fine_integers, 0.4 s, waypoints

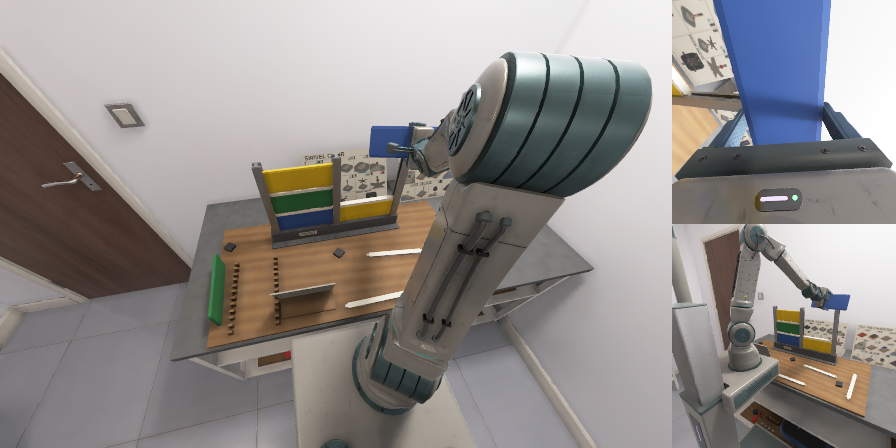R 602 -227 484, 91 -21 -34, 34 -8 94, 94. Base. Head -11 49. Camera 0 135 855, 64 -13 -76, -20 -98 0
60156,-22748,48409,15872,12630,8802,9443,0,0,0,-1992,8588

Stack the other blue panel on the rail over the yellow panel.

66273,-14669,49759,12466,12188,11816,8435,-6,0,0,-1967,8589
